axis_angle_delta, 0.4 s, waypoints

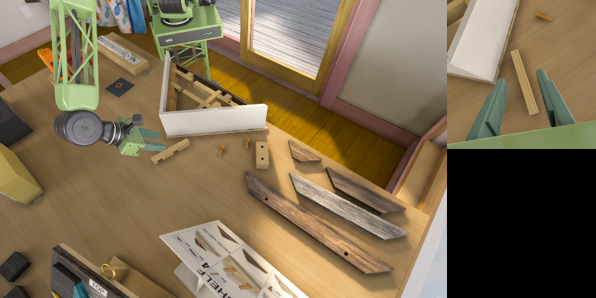R 904 -144 82, -17 67 -73, 97 25 1, 44. Base. Camera 1398 -25 703, -55 9 -83, 23 97 -5

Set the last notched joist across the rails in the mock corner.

position: -0.2 0.0 -1.3; rotation: 0.25 0.14 0.96 6.5
base: 0.0 0.0 0.0
